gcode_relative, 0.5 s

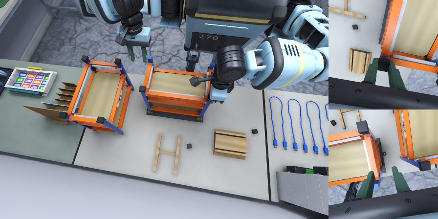R 340 -331 330, 21 0 -98, 7 -100 2, 39. L 445 -17 289, 0 0 -100, -100 -3 0, 23. Base. Camera 717 -124 834, -33 -11 -94, -19 98 -5

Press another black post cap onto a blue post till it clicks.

T2 G91 G1 X-0.2 Y-0.1 Z0.5 A0.0 B0.2 C0.0 S39.3
